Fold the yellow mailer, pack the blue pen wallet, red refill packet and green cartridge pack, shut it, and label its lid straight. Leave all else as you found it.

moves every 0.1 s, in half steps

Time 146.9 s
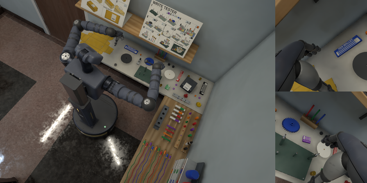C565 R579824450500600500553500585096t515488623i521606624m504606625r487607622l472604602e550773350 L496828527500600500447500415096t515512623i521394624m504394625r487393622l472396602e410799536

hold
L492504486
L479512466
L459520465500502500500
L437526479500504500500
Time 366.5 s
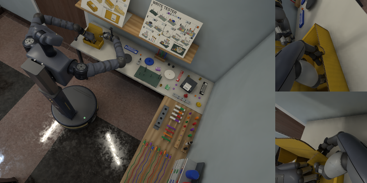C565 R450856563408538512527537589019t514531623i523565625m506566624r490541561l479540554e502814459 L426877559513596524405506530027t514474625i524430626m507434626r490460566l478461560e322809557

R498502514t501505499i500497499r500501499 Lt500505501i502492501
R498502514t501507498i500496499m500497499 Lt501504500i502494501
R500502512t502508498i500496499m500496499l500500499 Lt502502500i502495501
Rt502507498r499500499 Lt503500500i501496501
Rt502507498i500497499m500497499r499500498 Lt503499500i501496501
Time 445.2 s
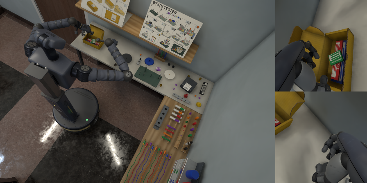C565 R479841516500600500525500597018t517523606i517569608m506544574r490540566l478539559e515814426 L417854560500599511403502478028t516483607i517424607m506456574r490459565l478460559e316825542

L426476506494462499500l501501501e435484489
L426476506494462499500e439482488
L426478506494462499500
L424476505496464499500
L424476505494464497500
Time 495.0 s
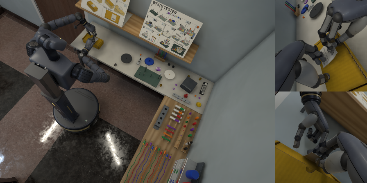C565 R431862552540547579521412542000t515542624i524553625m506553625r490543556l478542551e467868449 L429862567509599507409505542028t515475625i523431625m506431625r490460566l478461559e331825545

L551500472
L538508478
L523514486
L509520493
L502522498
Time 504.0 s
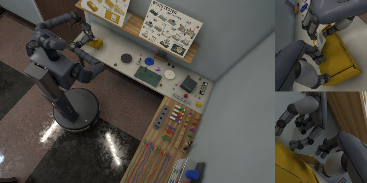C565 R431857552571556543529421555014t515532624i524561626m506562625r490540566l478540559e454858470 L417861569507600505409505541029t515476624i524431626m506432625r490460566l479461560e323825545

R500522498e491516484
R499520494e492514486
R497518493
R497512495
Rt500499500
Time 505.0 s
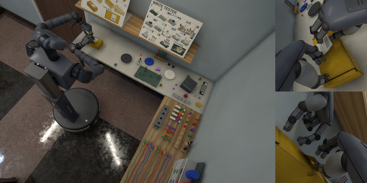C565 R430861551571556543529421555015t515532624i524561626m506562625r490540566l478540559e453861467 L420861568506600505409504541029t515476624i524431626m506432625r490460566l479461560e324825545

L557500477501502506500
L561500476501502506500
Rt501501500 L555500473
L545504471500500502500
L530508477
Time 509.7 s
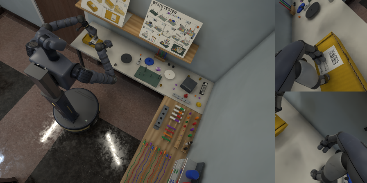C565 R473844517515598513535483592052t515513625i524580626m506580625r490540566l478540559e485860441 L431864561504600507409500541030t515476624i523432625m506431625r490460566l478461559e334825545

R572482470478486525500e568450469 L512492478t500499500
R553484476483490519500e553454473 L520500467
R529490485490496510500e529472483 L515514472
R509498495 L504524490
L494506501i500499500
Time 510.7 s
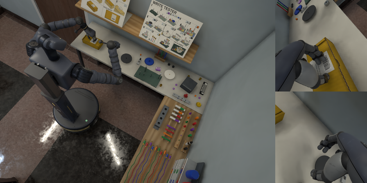C565 R485841511501600500530500595052t515513625i524580626m506580625r490540566l478540559e496851436 L427864555503600507409500541029t515475624i524431625m506431625r490460566l478461559e330826545

L502506500
L505490495i499500500
L515488484
L524498476
L518516479
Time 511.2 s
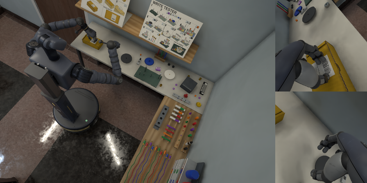C565 R485841511501600500530500595052t515513625i524580626m506580625r490540566l478540559e496851436 L430864552503600507409500542029t515475624i523431625m506431625r490460566l478461559e332826545

L508524491
L500518500
Li501499501
L500520502t501499500
hold
Li501498501
Lt501498500i501497501
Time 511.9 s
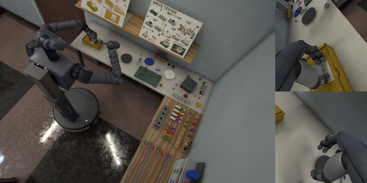C565 R485841511501600500530500595052t515513625i524580626m506580625r490540566l478540559e496851436 L432865551503600508409500541030t515477624i524433625m506431625r490460566l478461559e333827544

R502500502
R500500502
R500500502 Lt501497500i501496501
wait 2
L494496499t501497500i501495501
L487476492
L462464473t500499500i500498500e459480505
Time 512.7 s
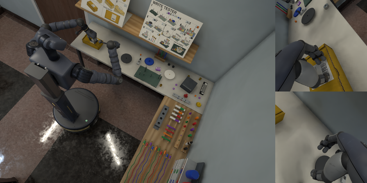C565 R485841511500600500530500595052t515513625i524580626m506580625r490540566l478540559e496851436 L430863550503600507409499542029t516474624i525428626m506431625r490460566l478461559e332826545

L433466454500498500500t499505500i499499499m500496500
L421472464498482500500t499513500i499492499m500488500
L427474490498466500500
L437476512496454499500t500508500
L447476525496448499500m500498500
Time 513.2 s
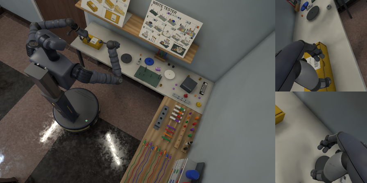C565 R484841511500600500530500595052t515513625i524580626m506580625r490540566l478540559e496851436 L412855545502600507402500520051t515485624i524420625m506420625r490460566l478461559e310822542

L450476532496444499500
L450476532496444499500
L450478532496444499500
L450478532496444499500
L450476532496444499500
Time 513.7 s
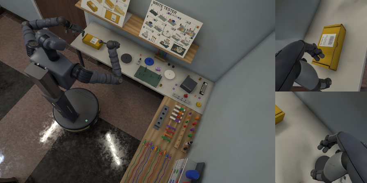C565 R485841511500600500530500595052t515513625i524580626m506580625r490540566l478540559e496851436 L398848553500600503406501467052t515487624i524420625m506419625r490460566l478461559e296817538

L450476532496444499500
L450478530496446499500
L450478530498446500500
L459480526498454502500
L470486519498466502500e490482498
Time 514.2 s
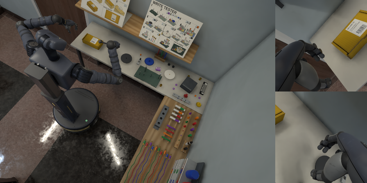C565 R484841511501600500530500595052t515513625i524580626m506580625r490540566l478540559e496851436 L384842561500600500433500426052t515487624i524420625m506419625r490460566l478461559e290813535

L484492511500482500500e492490497
L493498503500494500500e496500497
hold
hold
hold
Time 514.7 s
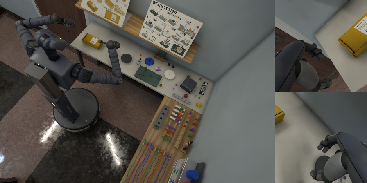C565 R485841511501600500530500595052t515513625i524580626m506580625r490540566l478540559e496851436 L382841563500600500440500420052t515487624i524420625m506419625r490460566l478461559e289812534

hold
hold
hold
hold
hold
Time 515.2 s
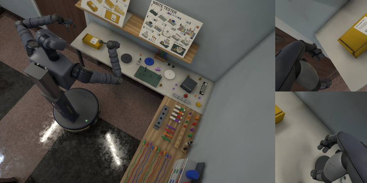C565 R485841511501600500530500595052t515513625i524580626m506580625r490540566l478540559e496851436 L382841563500600500440500420052t515487624i524420625m506419625r490460566l478461559e289812534

done
